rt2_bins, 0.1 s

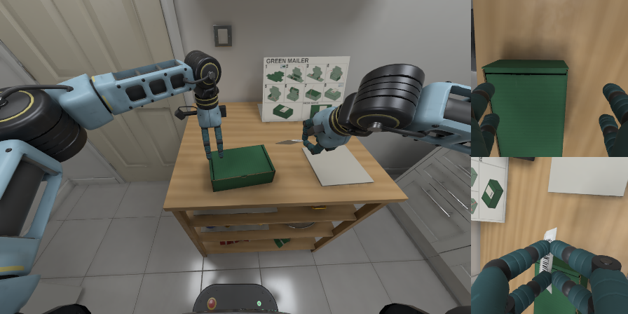R 469 -214 213, 59 -3 -81, -79 -21 -57, 0, tips 19 -6 131, 19 7 130, -19 9 130, -19 -5 130. L 533 73 147, 1 0 -100, 98 19 1, 109, tips 19 62 131, 19 -63 131, -19 -64 131, -19 64 131. Base. Head 0 47. Camera 133 -2 500, 68 0 -73, 0 -100 0

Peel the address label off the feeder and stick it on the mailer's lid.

0 134 141 129 119 118 127 255 128 128 128 128 128 128 128 128 128 128 128 128 124 138 136 128 128 128 53 128 127 128 128 134 128 128 132 128 128 124 128 128 128 128 128 128
